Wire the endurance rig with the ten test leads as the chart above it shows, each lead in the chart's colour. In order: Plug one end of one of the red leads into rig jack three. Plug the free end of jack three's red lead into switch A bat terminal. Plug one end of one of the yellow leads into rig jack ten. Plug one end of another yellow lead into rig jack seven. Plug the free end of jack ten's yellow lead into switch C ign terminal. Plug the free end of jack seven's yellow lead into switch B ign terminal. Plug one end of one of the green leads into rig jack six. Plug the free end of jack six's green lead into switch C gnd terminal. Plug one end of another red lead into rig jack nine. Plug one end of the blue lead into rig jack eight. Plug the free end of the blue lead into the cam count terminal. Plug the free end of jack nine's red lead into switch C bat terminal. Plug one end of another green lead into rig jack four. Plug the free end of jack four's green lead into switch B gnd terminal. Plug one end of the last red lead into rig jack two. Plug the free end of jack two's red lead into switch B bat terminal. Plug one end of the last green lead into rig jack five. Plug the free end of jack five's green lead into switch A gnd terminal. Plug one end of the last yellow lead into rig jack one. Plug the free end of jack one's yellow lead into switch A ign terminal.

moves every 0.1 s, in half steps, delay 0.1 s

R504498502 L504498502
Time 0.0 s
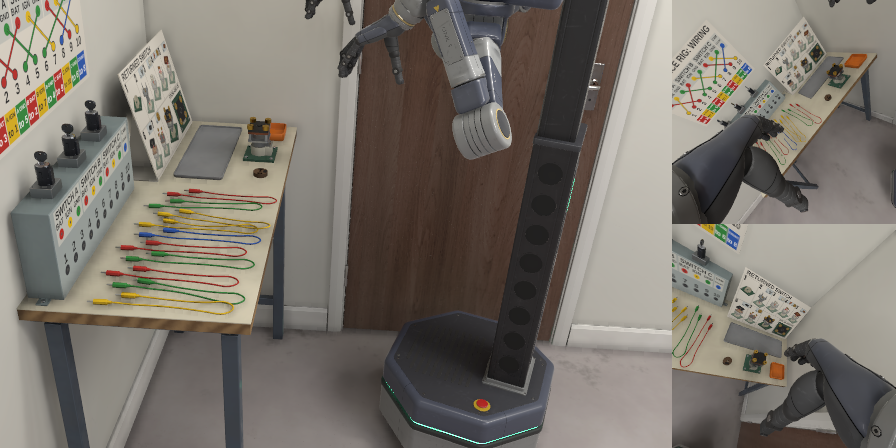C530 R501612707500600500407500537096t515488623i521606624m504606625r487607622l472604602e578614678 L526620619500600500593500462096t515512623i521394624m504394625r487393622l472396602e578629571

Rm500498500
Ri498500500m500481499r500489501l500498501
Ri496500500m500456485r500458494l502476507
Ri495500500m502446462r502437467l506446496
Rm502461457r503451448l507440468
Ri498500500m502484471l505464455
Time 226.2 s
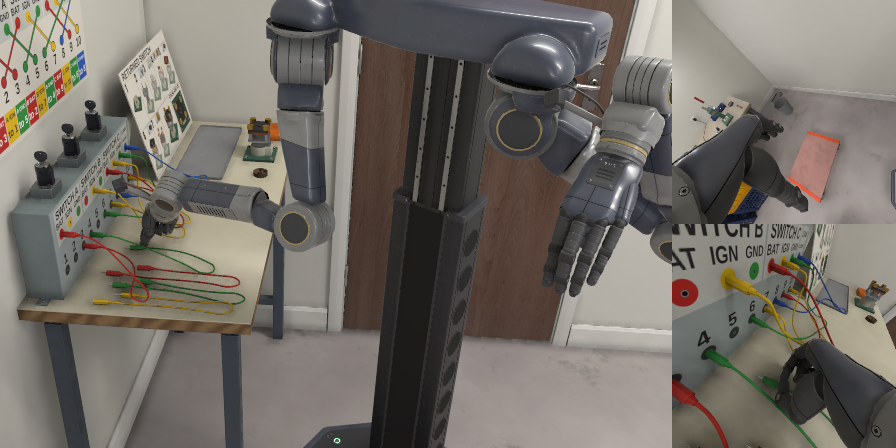C530 R402716595464593497491500600000t518540606i521550607m507544569r490540561l479539556e494666538 L582619442500600500558500582096t515512623i521394624m504394625r487393622l472396602e640629482

R504518500t501499499i499503498m500500503r500500502l500500502
R504524500t500493500i498511500m500500506r500500504l500500502
R500524500t500491502i498512501r500500504
R499522502t500493501l500500502
R498516504r500500502
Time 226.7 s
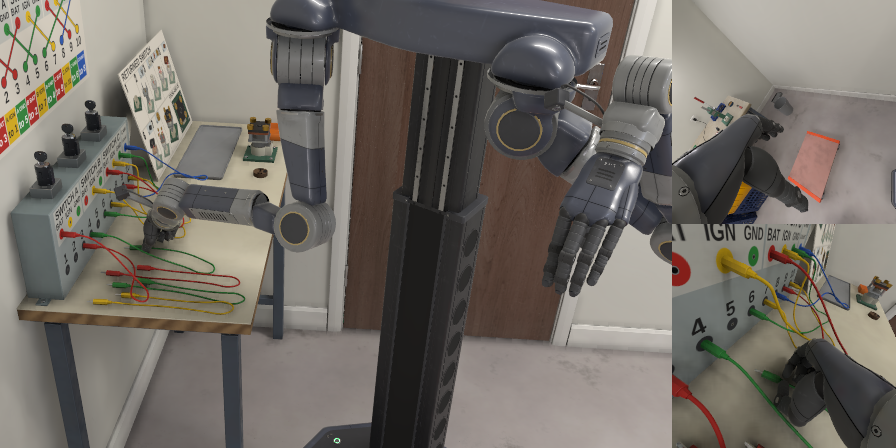C530 R402721595464593497491500600004t517533607i518561607m507544574r490540565l478539557e494666537 L582619442500600500558500582096t515512623i521394624m504394625r487393622l472396602e640629482

R499510502
Rl501500501
Ri500500501
hold
Rt499501501i500499501
Rt499504501i500496501
hold
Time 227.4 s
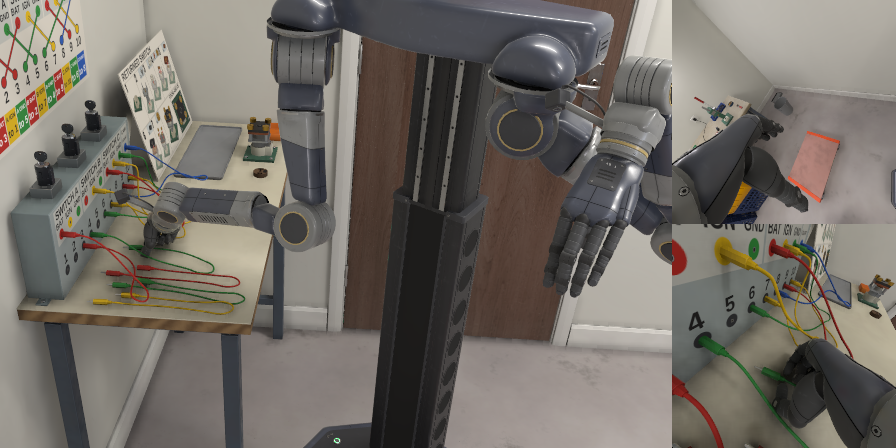C530 R402722595464593497491500600006t518532606i518562607m507544574r490540566l479539559e494666538 L582620442500600500558500582096t515512623i521394624m504394625r487393622l472396602e640629482

Ri501495500
Rt500502500i501495500
Ri501495500
Rt500497500i500496500
Ri500496500
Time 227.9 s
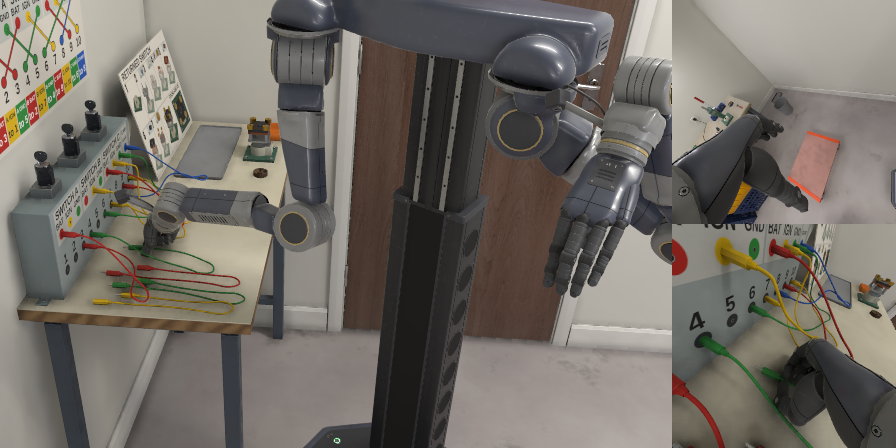C530 R402722595464593497491500600000t518536606i519555607m507544574r490540566l479539559e494666538 L582620442500600500558500582096t515512623i521394624m504394625r487393622l472396602e640629482

Rt499500500i500499500
Rt500504500i500499499m500500498r500500498l500500499
Rt500507499i501497498m500500497r500500497l500500497
Rt500506498i501496498m500500497
Ri501495498m500500497r500500497l501500497
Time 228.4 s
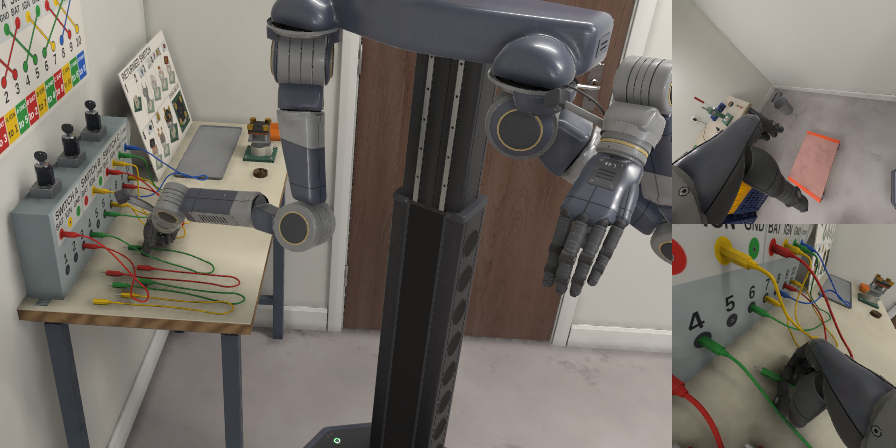C530 R402722595464593497490500600000t518537605i520553607m507544572r490540564l479539557e494666538 L582620442500600500558500582096t515512623i521394624m504394625r487393622l472396602e640629482

Rt500505498m500500497r500500497
Rm500500497r500500497l500501498
R501504503m500500497r500500497l500500498
R501494503m500500497r500500497l500500498
R499476502e504500502
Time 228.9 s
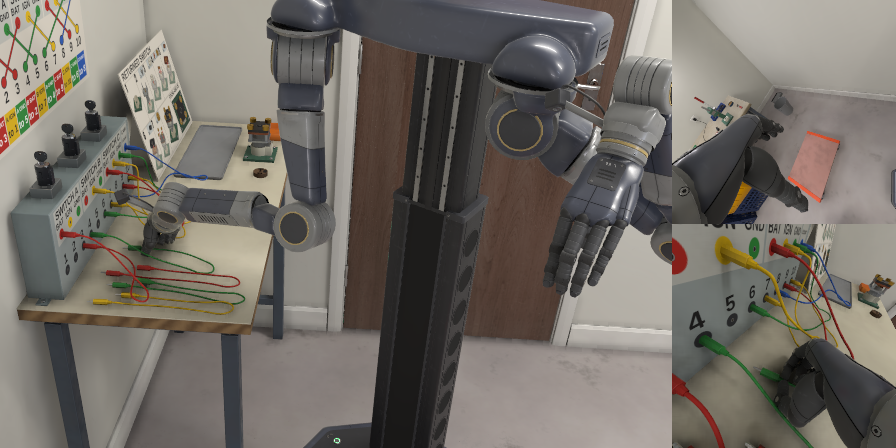C530 R402722595464593497491500600000t518537605i520552607m507544567r491540560l479540554e494666537 L582620442500600500558500582096t515512623i521394624m504394625r487393622l472396602e640629482

R499450502500502500500t500504499i500497499m500500497r499501498l500501498e504500500
R501430503499504502500t500502500i500498500m500501498l500501499
R502416501499504502500i500498499m500501500r499502500l500501500
R499410502500504500500t500503499i500497499m500500502l500500501
R498408504500504500500t500504498i500496498r500501501e486504511
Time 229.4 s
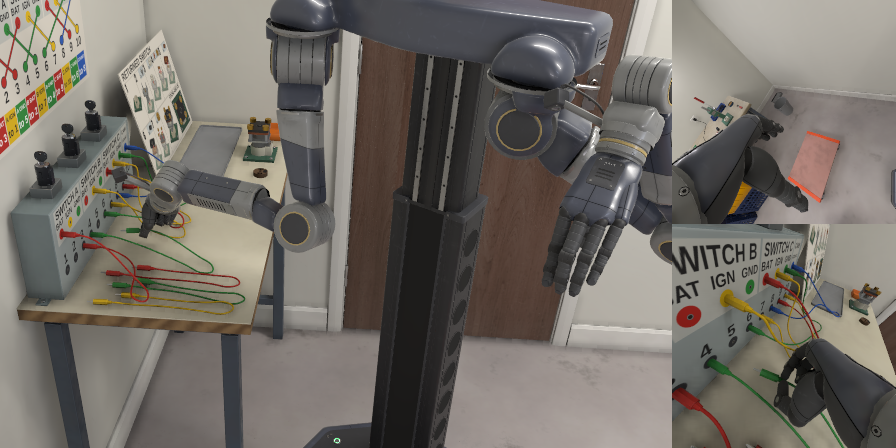C530 R402705595464593497493500600000t518536606i519553608m507545565r490541558l479541552e493666536 L582619442500600500558500582096t515512623i521394624m504394625r487393622l472396602e640629482

R498410508499506502500i501496498e480506515
R493430530499506502500t500505498i501495497m500500499r500501499l500501500e466506517
R487456558499504502500t501506497m500500498r500501498l500501499e446504513
R482486573499504502500i501495497
R481510575501506503500m500501498
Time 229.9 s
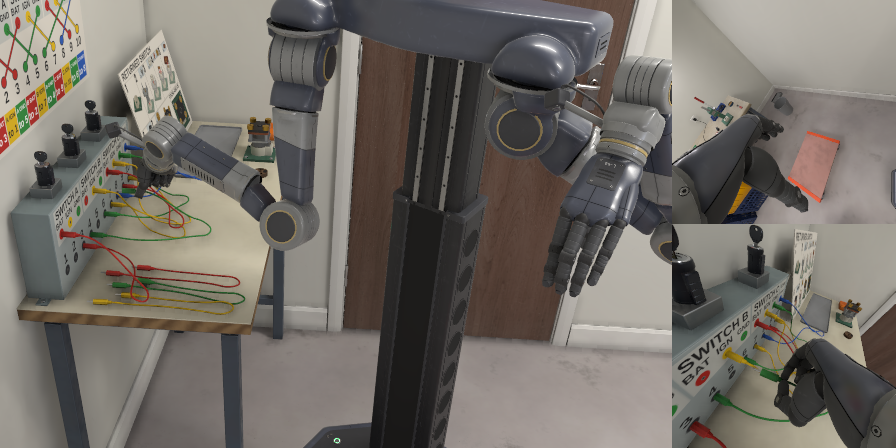C530 R400686603462593499498500600000t518537606i519552608m507544564r490543557l478542552e482666539 L582620442500600500558500582096t515512623i521394624m504394625r487393622l472396602e640629482

R472522556501506503500t500507497i501494497l500500499
R460522526501506503500t501507497r500501499
R464514508i501494496
R475506502501504503500
R488502501t500505497i501495497
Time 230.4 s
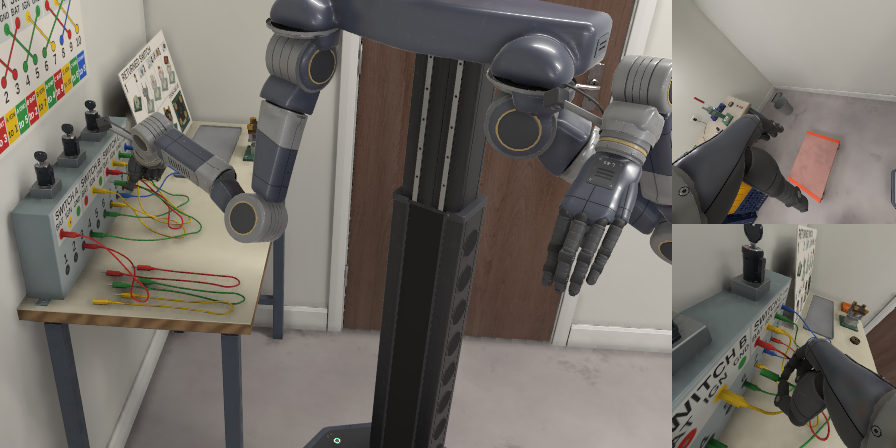C530 R391691612462592501502500600000t518537606i519552608m507545563r490543556l478542551e470663538 L581619442500600500558500582096t515512623i521394624m504394625r487393622l472396602e640629482

Rt501503498i501496498
Ri501497498m500499502r500499501l501500502
Rm500499503r500499502l501499502
Rr500499502l501499502
Rt500504499m500500502r500499502
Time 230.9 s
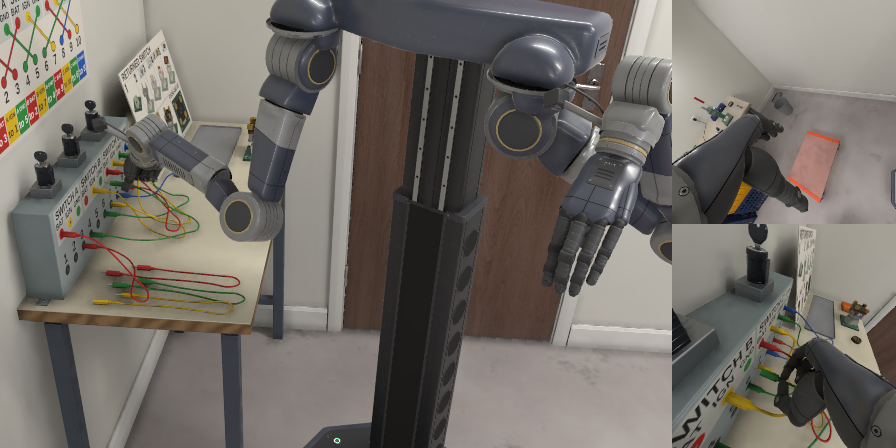C530 R390691612461592501503500600000t518537606i520552608m507544565r490542558l478541553e470663537 L581619442500600500558500582096t515512623i521394624m504394625r487393622l472396602e640629482

hold
hold
hold
R502500501
hold
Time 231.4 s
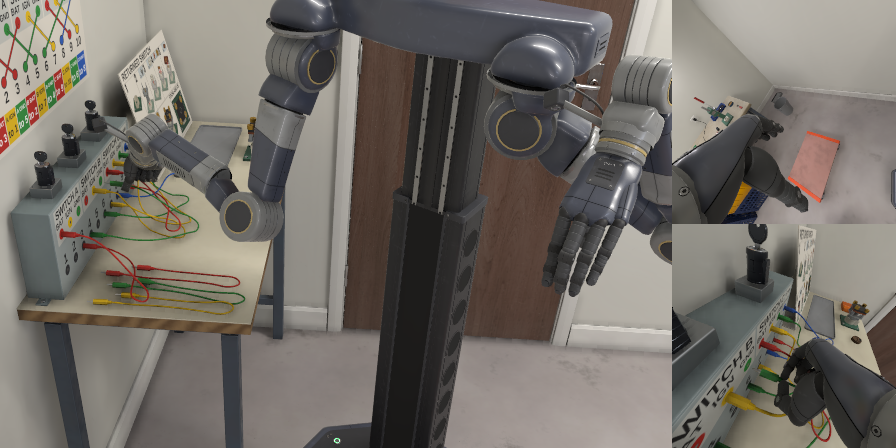C530 R390691612461592502503500600000t517537607i520553608m507544567r490542559l479540553e470663537 L581619442500600500558500582096t515512623i521394624m504394625r487393622l472396602e640629482

hold
R498498504
R495496506
R493498506
R492500503
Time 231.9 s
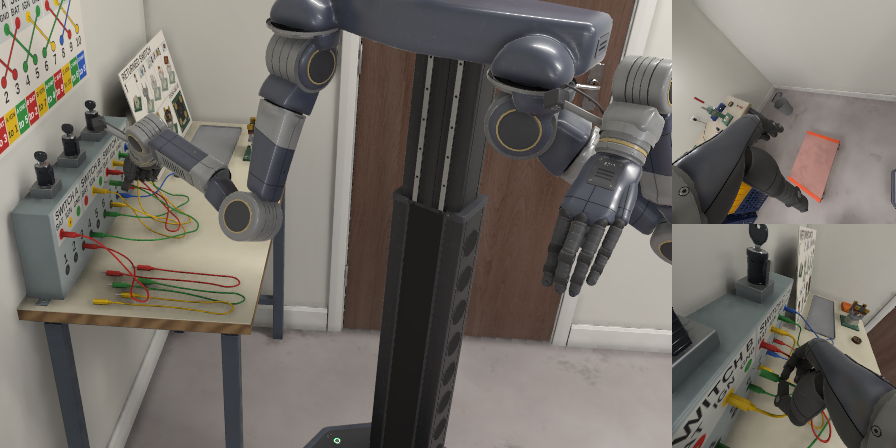C530 R390690613461592501503500600000t517537607i520553608m507544567r490542559l479540553e468663537 L581619442500600500558500582096t515512623i521394624m504394625r487393622l472396602e640629482

R488500501
R488498501
R491496500
R492494498
Ri500496498l500500501
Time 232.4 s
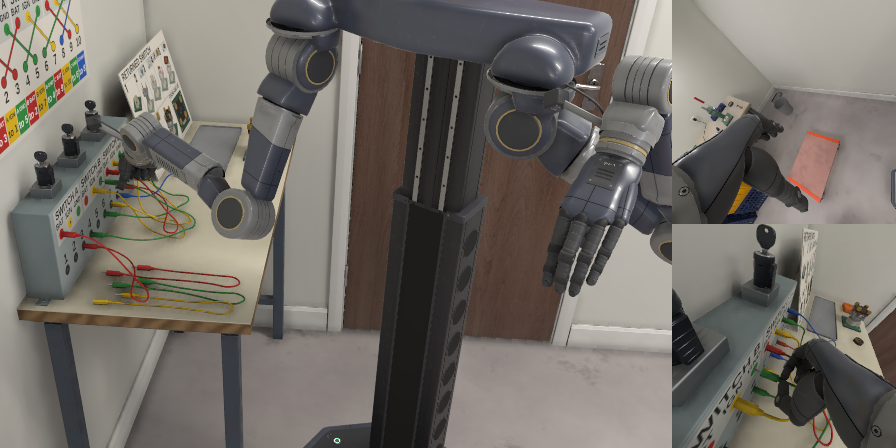C530 R387690613461592502504500600000t517537607i519553608m507544567r490542559l479540553e466662537 L581619442500600500558500582096t515512623i521394624m504394625r487393622l472396602e640629482

R496498498t501504498i500495498
Rt501505497i501494497m500500499r500501499l500501499
Rm500500498r500501498
R496500500t502507496i502492495m500500498l500501498
R489500499t502511494i502489493
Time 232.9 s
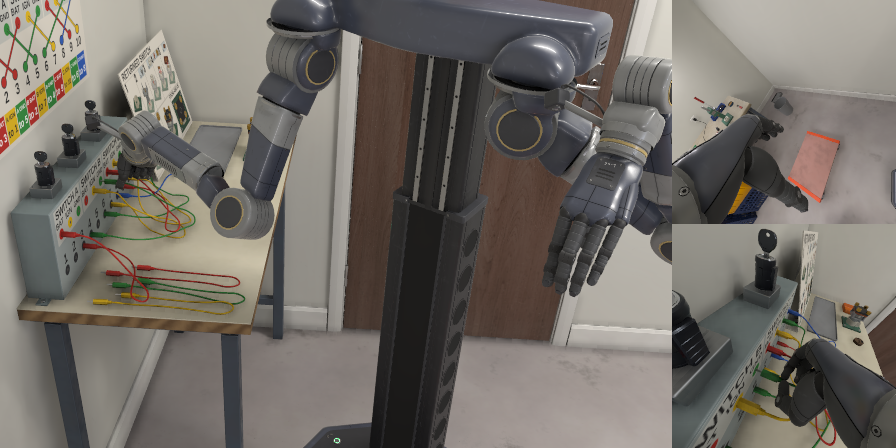C530 R387689612461592502504500600000t517537606i519553608m507544565r490542558l478541553e466661536 L582619442500600500558500582096t515512623i521394624m504394625r487393622l472396602e640629482

R484498497m500500498r500500499
R481498498t502511494
R479498497r500501499l500500499
R476500495
R471500496
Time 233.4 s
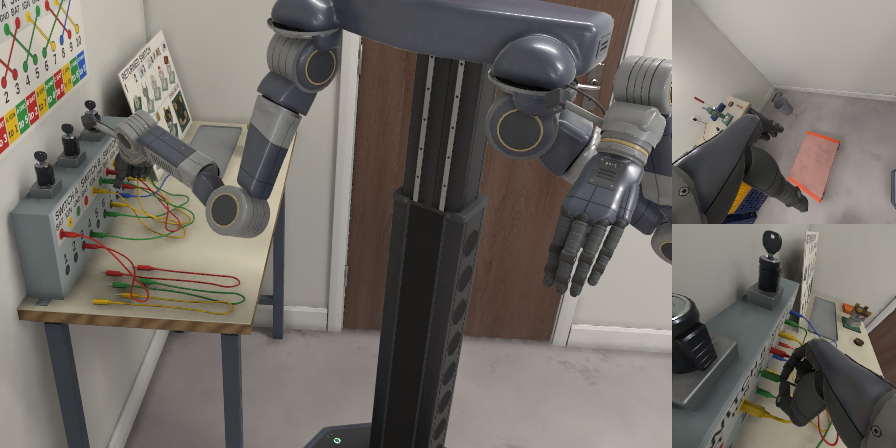C530 R385689612461592502504500600000t516538606i519553609m507544563r490543557l478542551e463660536 L582620442500600500558500582096t515512623i521394624m504394625r487393622l472396602e640629482

hold
R482498496
R495498496
R506498496
R507500499
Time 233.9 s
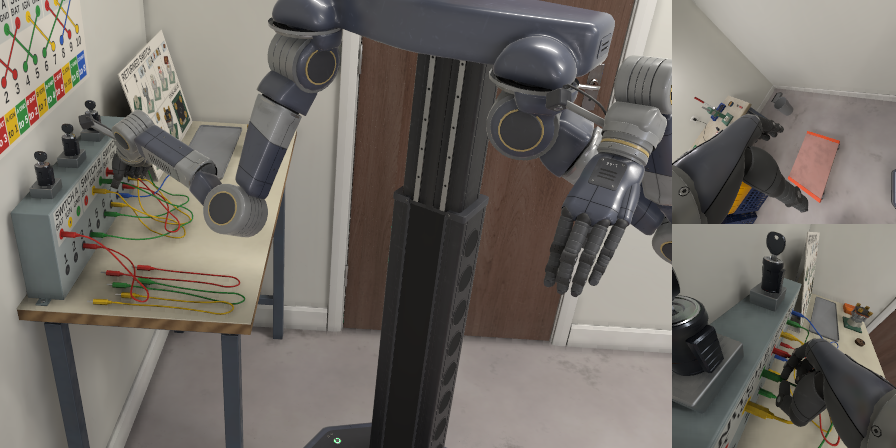C530 R384689612461592502504500600000t516538606i519553609m507544563r490543556l478542551e464661536 L582619443500600500558500582096t515512623i521394624m504394625r487393622l472396602e640629482

hold
Rt502509495i502489493m500501500
Rt501508496i501490494r499500499
hold
Rt501505497i501495496m500499502r500499502l501500501
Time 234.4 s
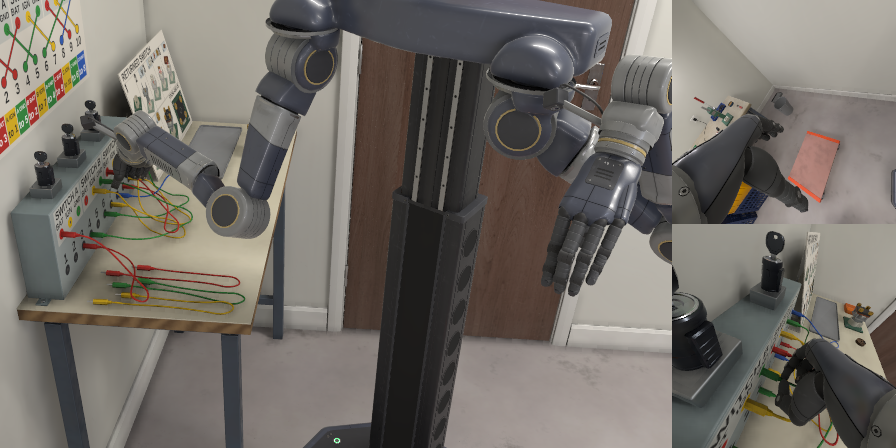C530 R385689612461592501503500600000t517538606i520553609m507545563r490543556l478542551e464661536 L581619442500600500558500582096t515512623i521394624m504394625r487393622l472396602e640629482

Rt500499499i498501497m499498507r500499503l501499503
Rt501495500i498507498m499500508r500498508l501498507
Rt501494501i499509500m500500506r500499505l500498504
Rt500495501i498507501m500500505
R501500503i499503500r500500502l500500502
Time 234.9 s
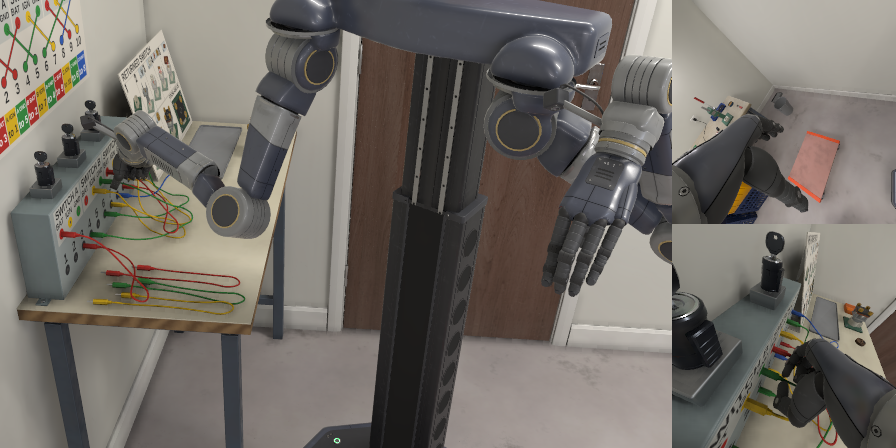C530 R385689611461592501503500600004t518533606i519561608m506544571r490541563l478539556e464661536 L581619442500600500558500582096t515512623i521394624m504394625r487393622l472396602e640629482

Ri499500500
Rr500500502
Rl501500501
R504498502r500499501l501500501
R510496502
R517492501r500499501
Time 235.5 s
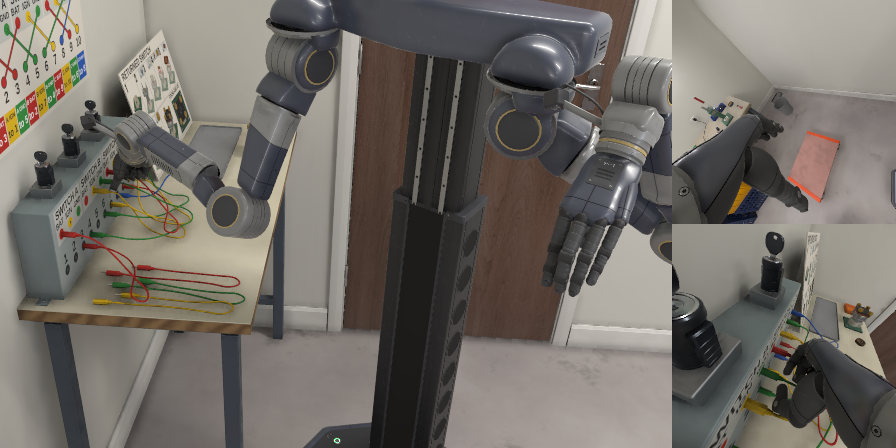C530 R385689612461592501503500600006t518532607i518562608m506544574r490541565l479539559e465661536 L581619442500600500558500582096t515512623i521394624m504394625r487393622l472396602e640629482

R522484501
R523476502t500501500
R517482501
hold
hold
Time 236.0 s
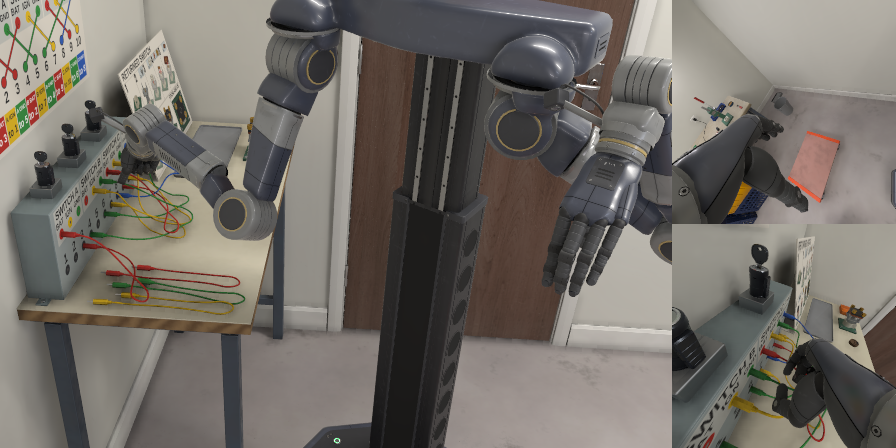C530 R390685611461592502503500600005t518532607i518562608m506544574r490540566l479539559e467662536 L582619442500600500558500582096t515512623i521394624m504394625r487393622l472396602e640629482

hold
hold
R511492485t500503500i501495500
R519486463t500504500
R514494432i501494500
R505506408499502497500t500502500i500495500
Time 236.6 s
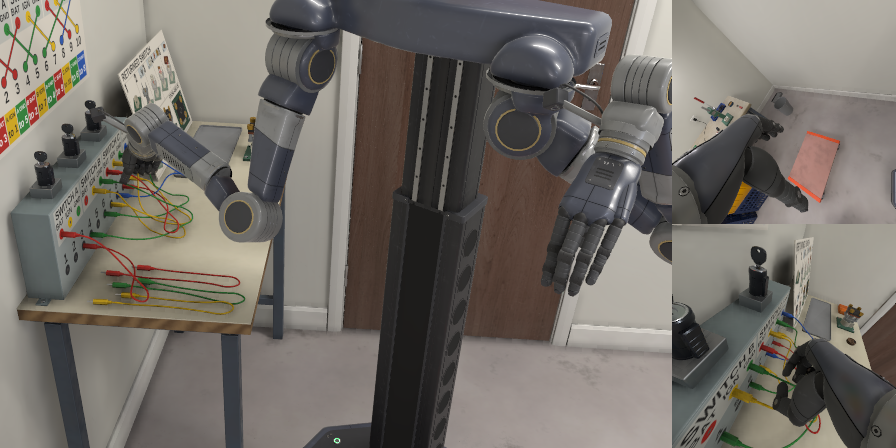C530 R392683606461592502503500600000t518535607i519558608m506544574r490540566l479539559e474663535 L581619442500600500558500582096t515512623i521394624m504394625r487393622l472396602e640629482

R500512399i500495500e540496474
R497514395499502497500t500502500i501495500
R497514395499504497500t500503500i501497499
R498516398t500504500i500498499
R499534411t500505499
